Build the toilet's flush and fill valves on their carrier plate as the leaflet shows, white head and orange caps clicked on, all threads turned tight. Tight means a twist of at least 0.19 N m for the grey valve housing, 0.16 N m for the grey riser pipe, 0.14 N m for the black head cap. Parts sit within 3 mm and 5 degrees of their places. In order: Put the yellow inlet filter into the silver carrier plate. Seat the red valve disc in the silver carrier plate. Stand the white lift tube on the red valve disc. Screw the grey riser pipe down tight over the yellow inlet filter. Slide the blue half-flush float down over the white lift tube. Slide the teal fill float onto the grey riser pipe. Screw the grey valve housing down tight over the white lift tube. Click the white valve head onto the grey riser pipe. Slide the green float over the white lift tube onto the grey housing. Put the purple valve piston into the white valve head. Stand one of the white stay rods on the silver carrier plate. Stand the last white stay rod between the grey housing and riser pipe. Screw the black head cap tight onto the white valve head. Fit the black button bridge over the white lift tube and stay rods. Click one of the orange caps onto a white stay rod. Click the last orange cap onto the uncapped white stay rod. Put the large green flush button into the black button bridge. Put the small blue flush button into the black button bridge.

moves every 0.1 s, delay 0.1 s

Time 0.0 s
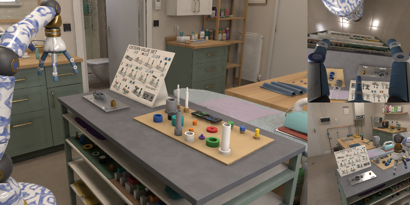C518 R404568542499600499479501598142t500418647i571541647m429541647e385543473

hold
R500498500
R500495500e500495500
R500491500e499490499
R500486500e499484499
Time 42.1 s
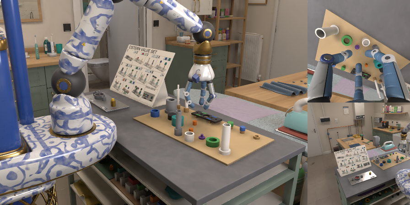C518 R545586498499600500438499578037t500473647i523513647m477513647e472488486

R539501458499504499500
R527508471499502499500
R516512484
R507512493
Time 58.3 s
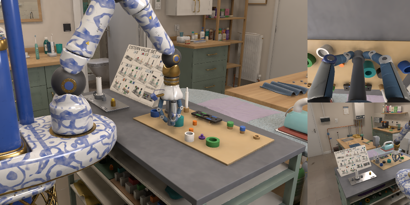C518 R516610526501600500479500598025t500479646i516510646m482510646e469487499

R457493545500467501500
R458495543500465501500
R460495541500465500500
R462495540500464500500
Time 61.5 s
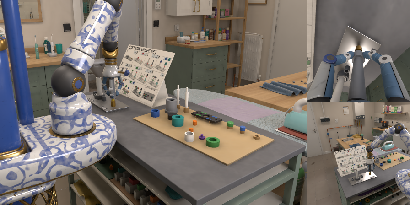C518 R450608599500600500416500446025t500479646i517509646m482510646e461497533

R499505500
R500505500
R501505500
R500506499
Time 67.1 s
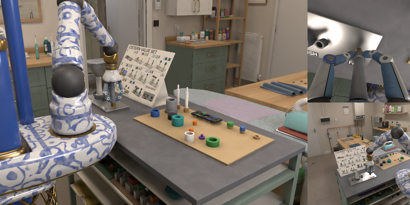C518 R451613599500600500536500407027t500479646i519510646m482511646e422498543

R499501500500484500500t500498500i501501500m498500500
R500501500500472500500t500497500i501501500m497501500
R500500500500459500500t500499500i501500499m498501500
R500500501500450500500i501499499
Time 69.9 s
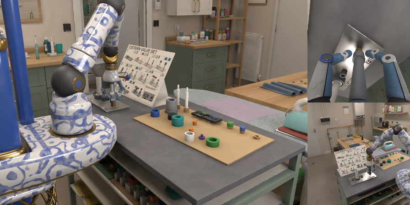C518 R450613599500600499426500433039t500473647i523514647m476514647e463501536

R500499500500480500500t500505500i495497500m505497500
Ri495497500
Rt500505500i495497500m505497500
R500500500500502500500t500505500i499499500m505497500
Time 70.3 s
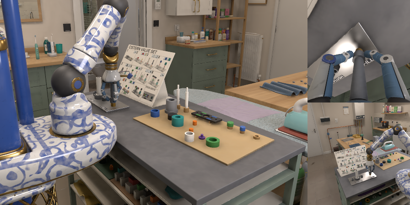C518 R450613599500600500445500417030t500477647i520512647m480511647e466502535

Rt500499500m505497500
Rt500506497i491494495m508495496
Rt500515493i478488488m518489489
Rt500520490i474485484m523486484
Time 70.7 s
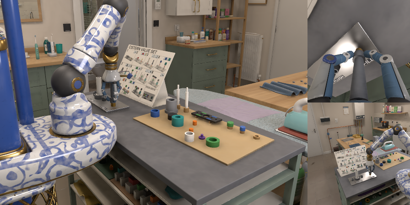C518 R450613599500600500444500417027t500478646i519511647m483510647e466502535

R501500500500502500500t500519491i475486485m522487485
R501500500500513500500m522488486
R500500500500526500500
R500500500500539500500t500520490i473484483m526487484
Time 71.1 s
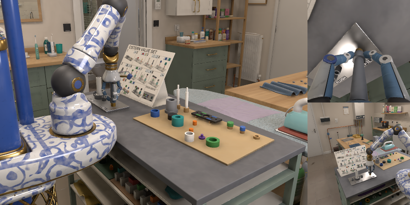C518 R450613599500600499434500425024t500480646i518511646m483509646e465502536

R500500499500549500500t500523488i470482480m528485481
R500500499500552500500t500525486i468481476m531483477
R500500499500553500500i468481477m531484477
R500500500501553500500
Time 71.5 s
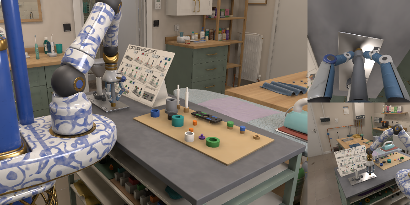C518 R450613599500600499401500485024t500480646i517510646m483508646e459499536

R499500500501553500500
R499500499500554501500
R499500499500553501500
R499500500500553500500
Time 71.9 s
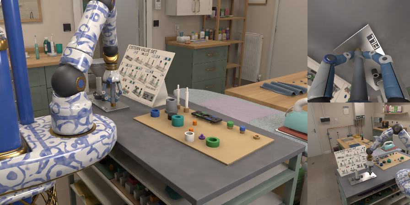C518 R451614599500600499419500559024t500480646i517511646m483509646e453498537

R499500500500553500500
R498500500500553500500
R498500500500553500500
R498500500500553500500
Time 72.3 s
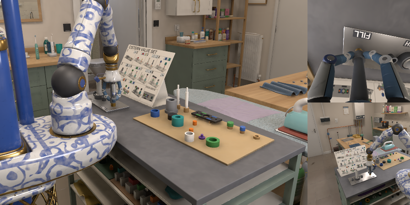C518 R451614599500600499484501599024t500480646i517511646m483508646e447497538

R498500500500553500500i470480477m532486477
R498500500500552500500
R498500500500552500500
R498500501500553500500
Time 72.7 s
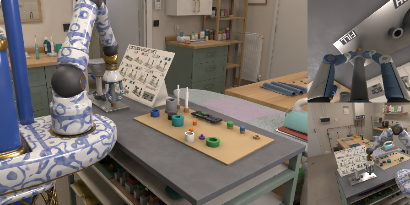C518 R451614599500600499557501582024t500480646i517510646m483509646e441496539

R498500501500553500500
R498500501500553500500e481501503
R498500501500553500500
R498500501500553500500
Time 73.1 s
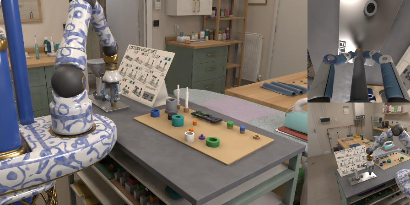C518 R451614599500600499598500519024t500480646i517510646m483509646e434496541

R498500501500551500500
R498500501500544500500
R498500501500534500500t500519491i476484485m525488485
R499500501500519500500t500506497i491494496m509495496
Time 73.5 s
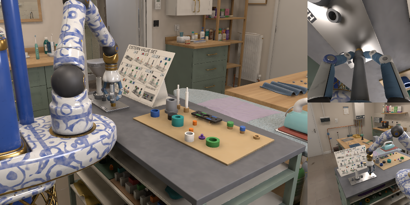C518 R450614599500600499588499452024t500481645i518511646m484510646e428497542

R499500501500505500500t500499500i499500500m499500500
Rt500498500i501500500m499500500
R499501501500495500500t500498500i501500500m499500500
R500501500500485500500t500498500i501500500m499500500
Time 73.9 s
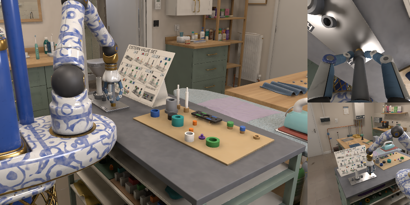C518 R450613599501600499583499444029t500478646i520513647m481511647e427497542

R500500500500473500500t500496500i504501499m495502499
R500500500500460500500i504501499m495503499
R500500500500452500500t500497500i504501499m495503499
R500499500500449500500t500498501i502500500m498502500
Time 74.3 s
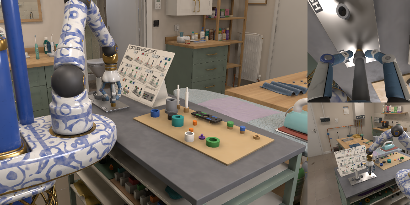C518 R450614599501600499599499485036t500475646i523513646m477513646e430497542

R501499500500447500500m500500501
R501500500500447500500i499500501
R500500500500447500500
R500500500500448500500i499500500
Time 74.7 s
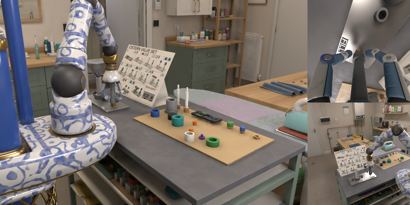C518 R450614599501600499581500558039t500473647i524514647m476514647e436496540

R500500500500448500500
R500500500500447500500
R500499499499448500500
R500499499499448500500
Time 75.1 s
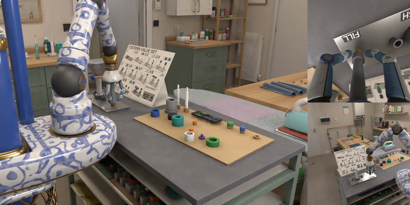C518 R450614599500600500518500598038t500473647i523514647m476513647e442496539

R501500500500448500500
R501500500500447500500
R500500500500447500500
R500500500500447500500
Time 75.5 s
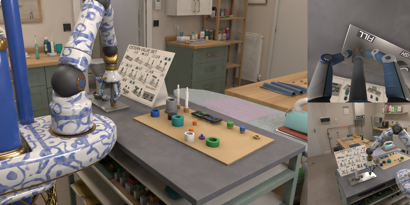C518 R450614599500600499444501583038t500473647i523514647m476513647e449497538

R500500500500448499500
R500500500500448499500
R500500500500448500500
R501499500500448500500
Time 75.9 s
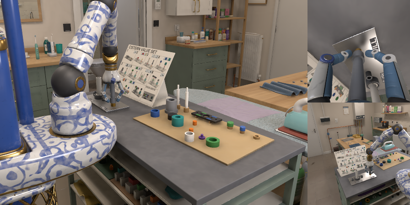C518 R450614599500600499402501521038t500473647i523514647m476513647e455498537

R501499499500447500500
R500500499500448500500
R500500500500449500500
R500500500500456500500e510505500
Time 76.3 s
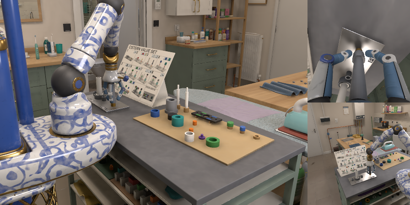C518 R450614599500600500415500447038t500473647i523514647m476513647e462500536

R500500500500466499500t500503500i498499500m503498500
R500500500500482499500t500505500i496498500m505497500
R500500500500494500500t500505500m505497500
Rt500505500i496497500m505497500
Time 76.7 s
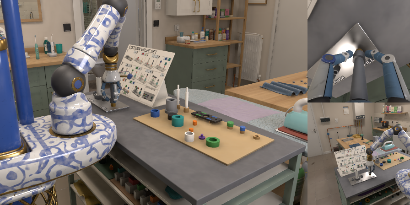C518 R450614599501600499443500418032t500476647i521512647m479512647e465502536

R500500499500502500500t500505500i496497500m505497500
Rt500502499i499499499m502499499
Rt500511495i487493493m514492492
Rt500521489i475486485m526486483
